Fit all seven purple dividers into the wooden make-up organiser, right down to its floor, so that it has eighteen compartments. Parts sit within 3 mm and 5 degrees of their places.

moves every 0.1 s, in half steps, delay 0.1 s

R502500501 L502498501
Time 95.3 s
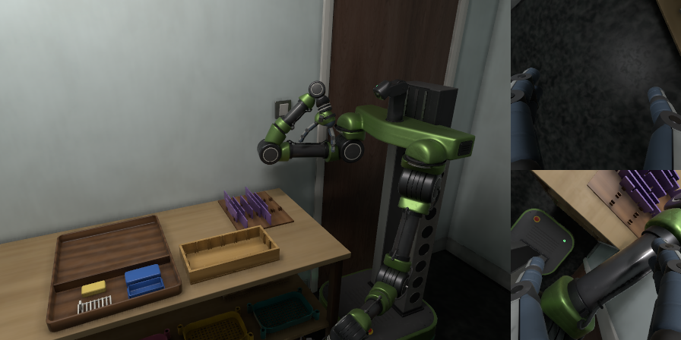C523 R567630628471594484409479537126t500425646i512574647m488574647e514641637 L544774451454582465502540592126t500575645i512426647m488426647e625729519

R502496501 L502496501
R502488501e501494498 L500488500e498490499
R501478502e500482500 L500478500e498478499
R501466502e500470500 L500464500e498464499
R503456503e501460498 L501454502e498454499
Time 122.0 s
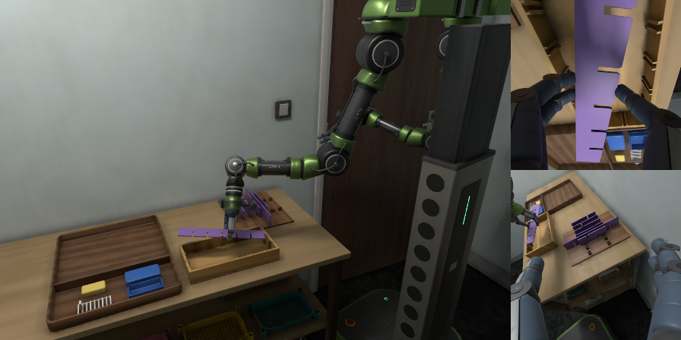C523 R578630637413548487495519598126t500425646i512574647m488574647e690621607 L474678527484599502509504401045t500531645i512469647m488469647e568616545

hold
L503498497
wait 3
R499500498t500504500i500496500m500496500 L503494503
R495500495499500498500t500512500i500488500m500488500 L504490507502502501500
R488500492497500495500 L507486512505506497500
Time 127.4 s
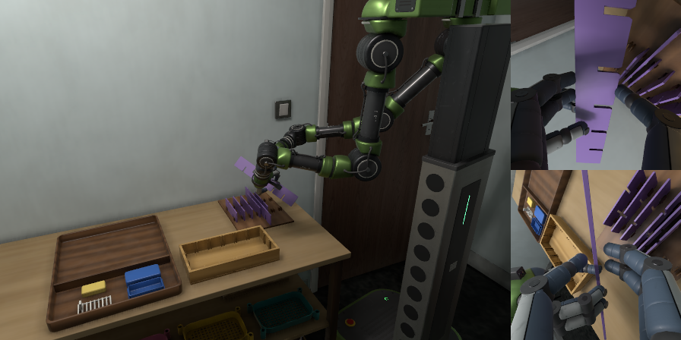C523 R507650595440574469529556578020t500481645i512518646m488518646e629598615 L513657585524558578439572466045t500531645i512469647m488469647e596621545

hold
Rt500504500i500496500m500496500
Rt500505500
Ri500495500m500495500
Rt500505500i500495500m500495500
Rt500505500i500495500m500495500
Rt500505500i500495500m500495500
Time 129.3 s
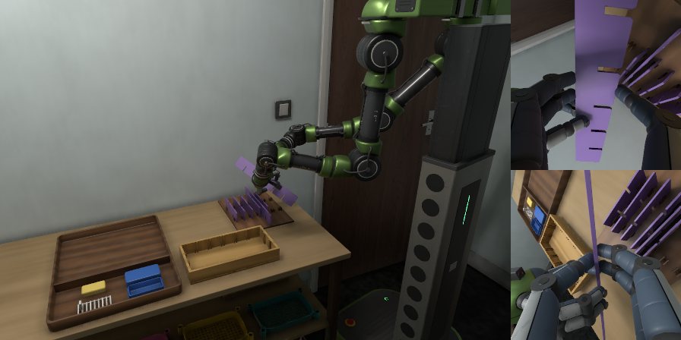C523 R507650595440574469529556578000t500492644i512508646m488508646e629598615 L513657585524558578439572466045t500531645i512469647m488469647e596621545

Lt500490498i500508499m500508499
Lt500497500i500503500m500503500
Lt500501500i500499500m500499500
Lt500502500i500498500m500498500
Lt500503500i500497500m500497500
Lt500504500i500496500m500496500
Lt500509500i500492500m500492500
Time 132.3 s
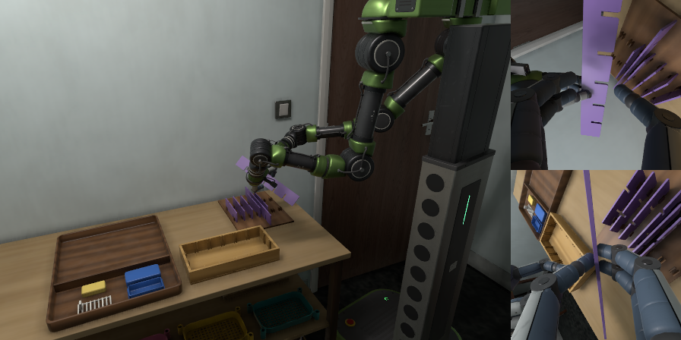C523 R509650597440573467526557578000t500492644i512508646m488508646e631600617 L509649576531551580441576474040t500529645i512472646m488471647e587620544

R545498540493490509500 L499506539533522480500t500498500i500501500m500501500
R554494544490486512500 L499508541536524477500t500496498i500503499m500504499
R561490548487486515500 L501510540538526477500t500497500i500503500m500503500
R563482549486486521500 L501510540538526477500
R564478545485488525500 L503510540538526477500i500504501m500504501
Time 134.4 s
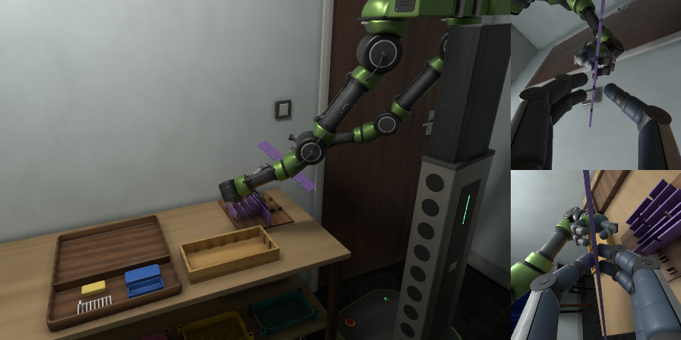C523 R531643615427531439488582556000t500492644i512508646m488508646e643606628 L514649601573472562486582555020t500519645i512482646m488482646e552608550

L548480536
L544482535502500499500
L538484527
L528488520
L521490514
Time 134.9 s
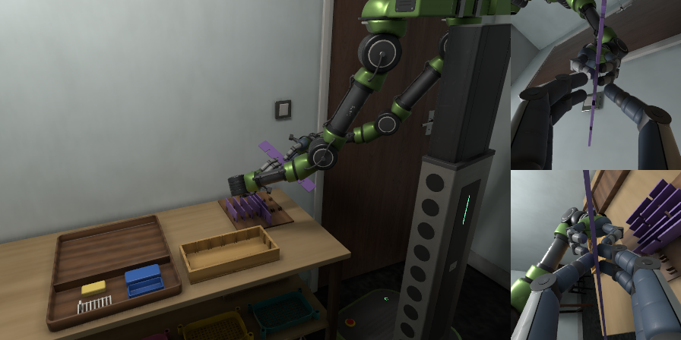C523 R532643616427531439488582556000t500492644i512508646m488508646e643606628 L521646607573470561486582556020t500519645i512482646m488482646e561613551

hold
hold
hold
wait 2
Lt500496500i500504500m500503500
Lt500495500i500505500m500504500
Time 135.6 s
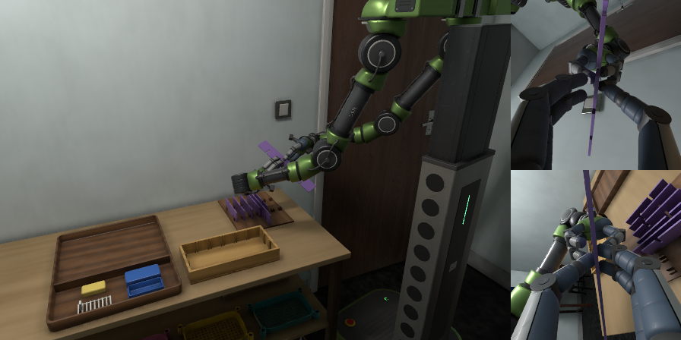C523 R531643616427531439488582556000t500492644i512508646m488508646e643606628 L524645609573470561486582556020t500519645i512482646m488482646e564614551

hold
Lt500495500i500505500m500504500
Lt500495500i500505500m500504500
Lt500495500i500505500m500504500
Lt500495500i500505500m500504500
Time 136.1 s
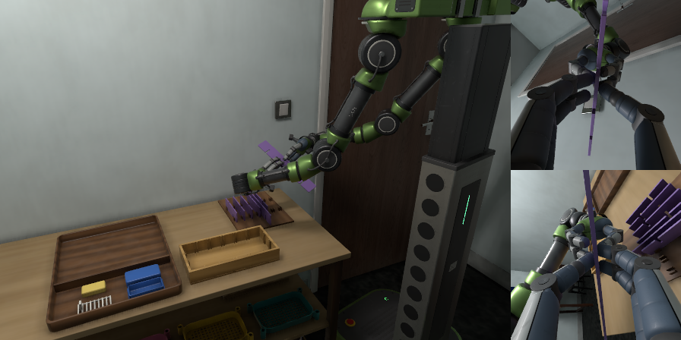C523 R531643616427531439488582556000t500492644i512508646m488508646e643606628 L524645609573470561486582556005t500511645i512490647m488488646e564614551

Lt500497500i500505500m500504500
Lt500501500i500501500m500504500
Rm500484492 Li500500499m500505500
Lt500494498i500505498m500502499
Lt500486494i500510496m500506497
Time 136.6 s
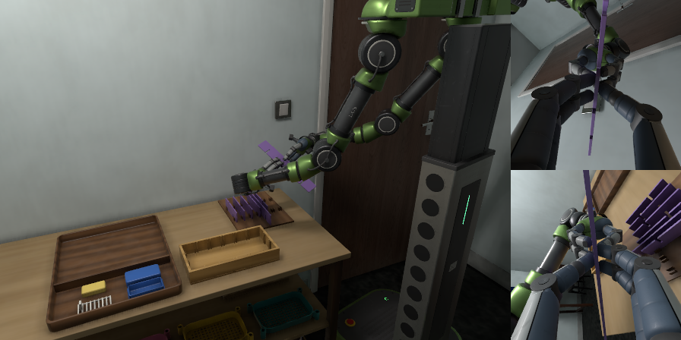C523 R531643616427531439488582556000t500492644i512508646m488508646e643606628 L524645609573470561486582556003t500511646i512491647m488492647e564614551

Lt500479490i500515494m500511494
Lt500480490i500516493m500513494
Lm500513494
Lt500482490
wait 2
Rt500508496i500493497m500492496
Rt500499500i500499500m500499500
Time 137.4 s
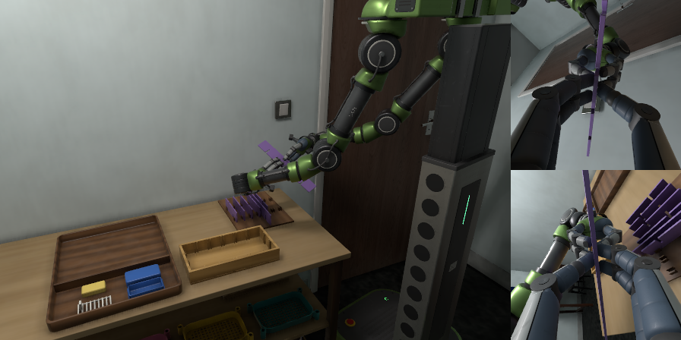C523 R531643615427531439488582556000t500492645i512508646m488508646e643606628 L524645609573470561486582556000t500508645i512492647m488492646e564614551

Rt500499500i500502500m500501500
Rt500498500i500503500m500503500
Rt500497500i500504500m500504500
Rt500492500i500507500m500508500
Ri500507500
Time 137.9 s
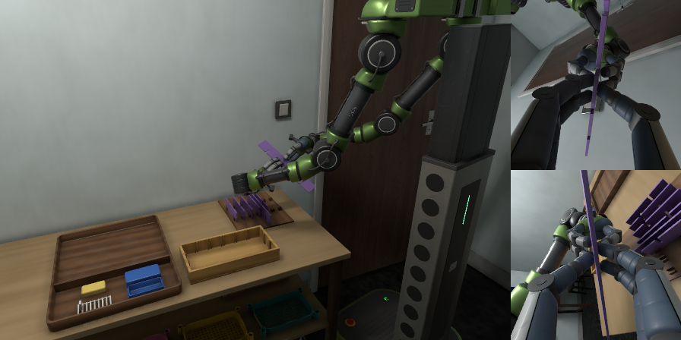C523 R531643616427531439488582556008t500487645i512512646m488513646e643606628 L524645609573470561486582556000t500507645i512492647m488491646e564614551

Rt500494500
hold
hold
R506498502
R513494506 Lt500483491i500516492m500514493
R523490515
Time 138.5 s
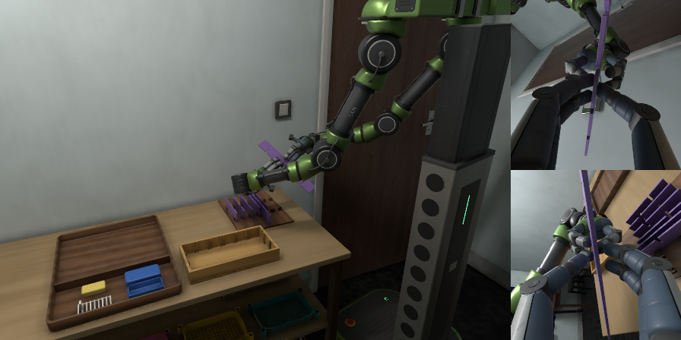C523 R531643616427531439488582556019t500481645i512518646m488518647e643606628 L524645609573470561486582556000t500507645i512492647m488491646e564614551

R535484524
R543480533
R547480538
R543480533
R534486526
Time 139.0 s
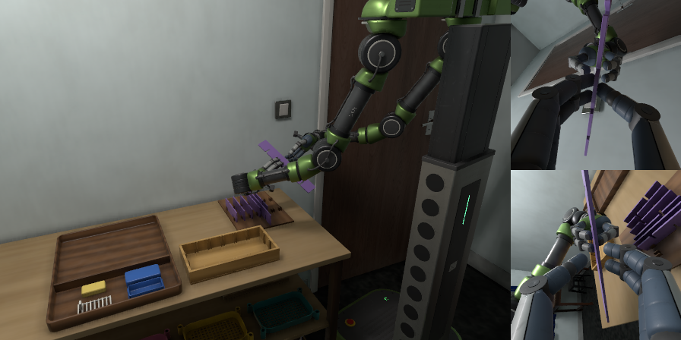C523 R538640621427531439488582556019t500481645i512518646m488518647e650610628 L524645609573470561486582556000t500508645i512492646m488491646e564614551

R522490517
hold
hold
hold
R506498500t500495500i500505500m500505500 L494502490494496500500
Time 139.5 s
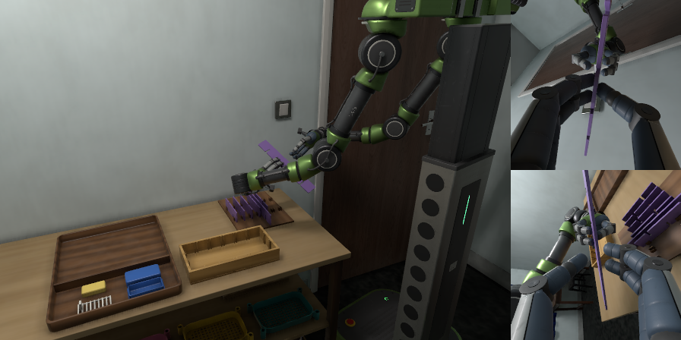C523 R542638625427531439488582556020t500481645i512518646m488518647e654611628 L524645609573470561486582556000t500508645i512492646m488491646e564614551

R508496500504500501500t500486500i500514500m500513500 L485506479486492498500
R513496499506500502500t500479500i500521500m500521500 L466514457472484496500
R516496500510500503500t500474500i500526500m500526500 L449520438459478497500
R522496502513502504500t500476500i500524500m500524500 L432524423449474496500
R526494503515502504500i500517500 L424524414444470499500
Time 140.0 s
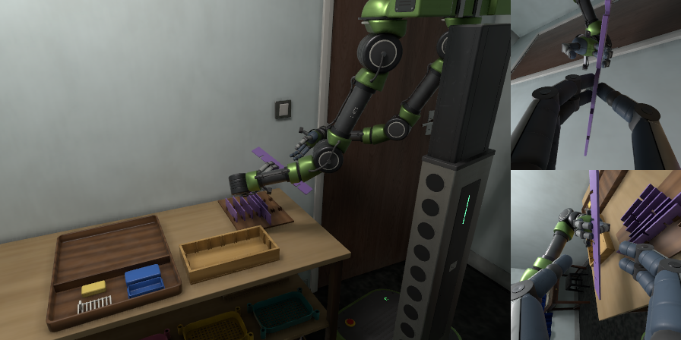C523 R544638625427533440487580559065t500458645i512540647m488540647e655612627 L517649602566481573483591539000t500508645i512492646m488491646e564614548

R530492504519502505500 L420522409442468500500
R536492504521502506500 L416518406440468500500
R542488506523504507500 L415514403439468502500
R546488507525506507500 L413510403439468503500
R548486507527506508500 L416506401441468504500
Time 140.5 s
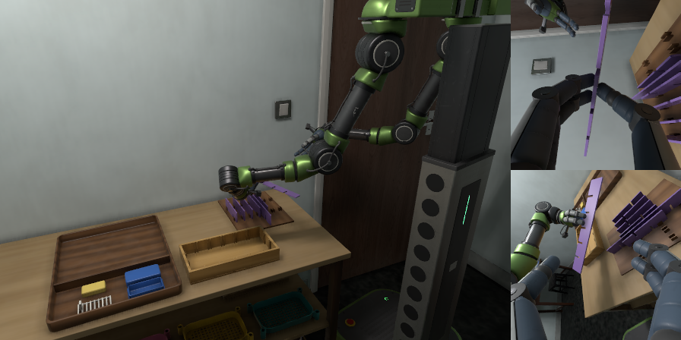C523 R552636626424539449486567573089t500446645i512553647m488552647e665617623 L496655580544521587480597487000t500508645i512492646m488491646e560613541

R549486510527506508500m500501500 L416502401441466504500
R549486510527506508500 L417498404441466504500
R549486512527508508500 L419498404441466504500t500484492i500516492m500515493
R550486514527508508500 L423498405441466504500
R549488516527508508500 L429500407441464502500
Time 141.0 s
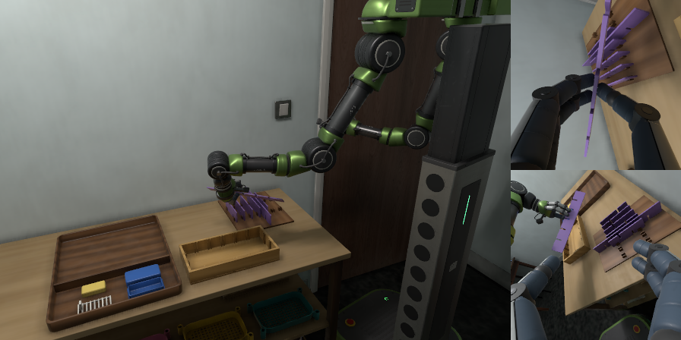C523 R562634629419544462487550586090t500446645i512553647m488553647e676620617 L477656559522559578487581443000t500508645i512492646m488491646e553609538

R549490516527508506500 L439506408442462500500
R549490518527508506500 L449512409444460499500
R546488519526508505500 L463522411445460497500
R542488520524508505500 L474530409445458495500
R538490519520508504500 L490542410446458493500
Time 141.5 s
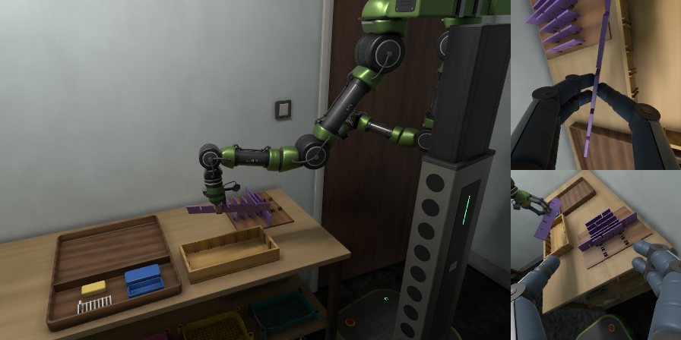C523 R571632633415547475491533594090t500446645i512553647m488553647e684621612 L466660540505584554507554416000t500508645i512492646m488491646e548606537

R533490516518506503500 L503550409446458493500
R528490512516506502500 L519556412448460492500
R524492511512504501500 L527558418453464491500
R519494507510504501500 L531550436462472494500
R513494506 L525536455474482495500
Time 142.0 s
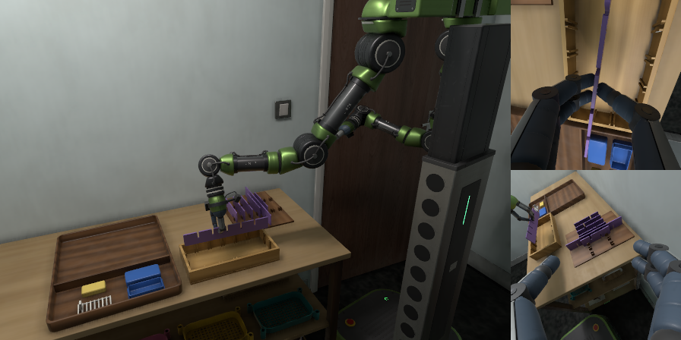C523 R576630637414548485494521598090t500446645i512553647m488553647e689621608 L467672520499598520536519409000t500508645i512492646m488491646e547605537

L517518476486490498500
R506498502502500501500 L509506490
R504500499
hold
hold
hold
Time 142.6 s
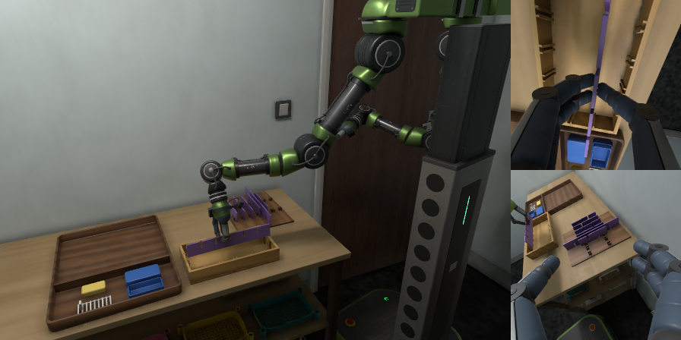C523 R577630637413548486495519598090t500446645i512553647m488553647e690621608 L470676515499599511542511410000t500508645i512492646m488491646e547605537

hold
hold
L504496501
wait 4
L502500499501502498500
L502502499501502496500
L502504499501502496500
L502508499
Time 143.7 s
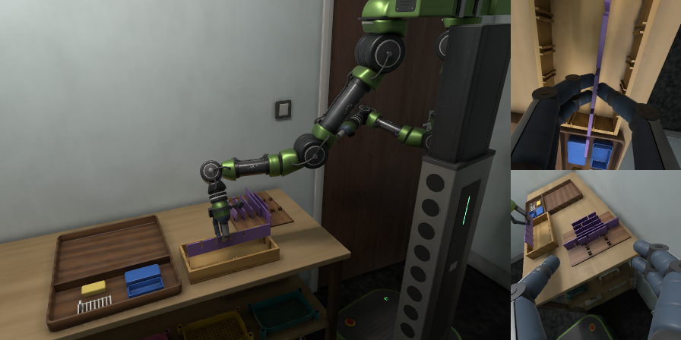C523 R577630637413548486495519598090t500446645i512553647m488553647e690621608 L470676516501599512542510410000t500508645i512492646m488491646e547605537

L504510499
L504512499
L504512499
L500512500
L498510499
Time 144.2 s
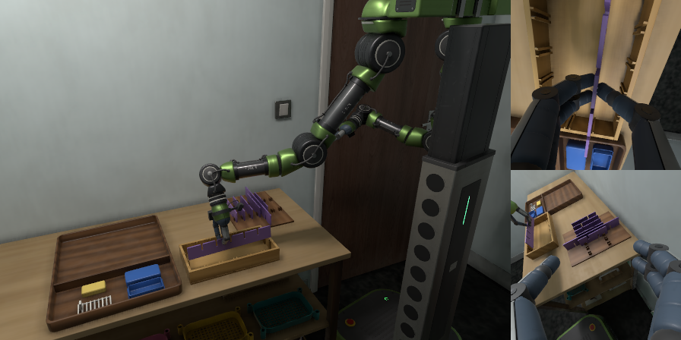C523 R577630637413548486495519598090t500446645i512553647m488553647e690621608 L470679515502599512541510410000t500508645i512492646m488491646e546604537

L498510499
L501508498499500502500
L502510499499500504500t500485493i500517492
L505508497499502504500
L505508497499502504500
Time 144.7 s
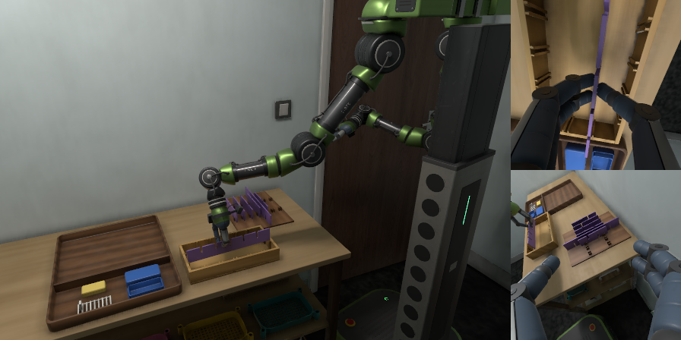C523 R577630637413548486495519598090t500446645i512553647m488553647e690621608 L469682515500599511541510409000t500508645i512492646m488492646e545604537

L506508500
L506510502499498504500
L505512504
L504512501
L504512501
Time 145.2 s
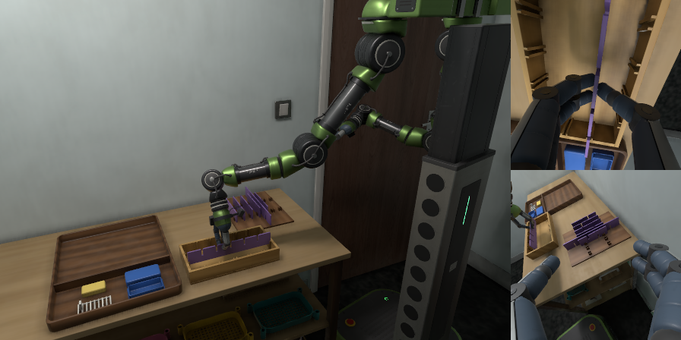C523 R577630637413548486495519598090t500446645i512553647m488553647e690621608 L470685515498599511541510409000t500508645i512493646m488492646e546605537

L502512501
L504512501
L504512501
L504512499
L504512499
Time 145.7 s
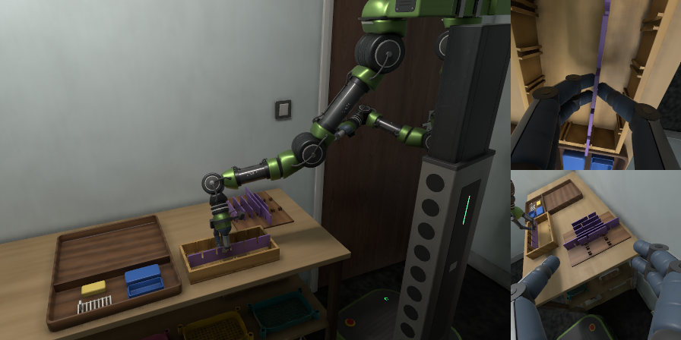C523 R577630637413548486495519598090t500446645i512553647m488553647e690621608 L470688515498599511541510410000t500508645i512493646m488492646e545604537

L504512499
L504512501
L504512501
L504510501
hold
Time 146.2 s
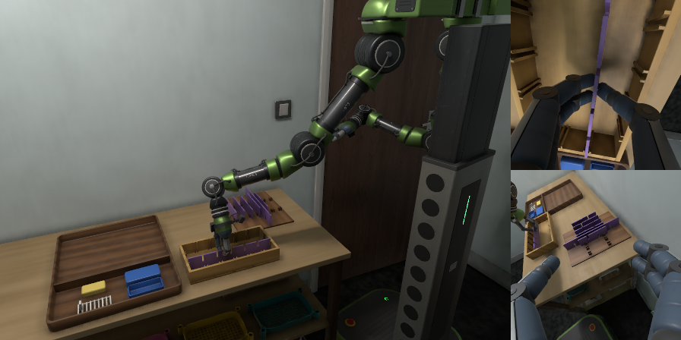C523 R577630637413548486495519598090t500446645i512553647m488553647e690621608 L470691515498599511541510410000t500508645i512493646m488492646e544603537

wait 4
Lt500492497i500509496m500508497
L502498499t500499500i500501500m500501500
Lt500501500i500499500m500498500
Lt500503500i500497500m500497500
Lt500504499i500496499m500496499
